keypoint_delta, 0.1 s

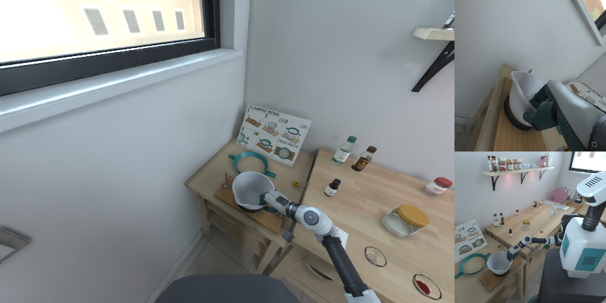R 152 619 342, -29 91 31, -57 -42 70, 0, tips 14 35 124, 18 51 126, 4 48 122, -13 47 121, -28 50 109. Base. Head 0 41. Camera 720, 0 66 75, 100 0 0

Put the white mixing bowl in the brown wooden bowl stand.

R500500500504502496497497504t501496500i502504501m500504500r500505500l500502500 B500500500
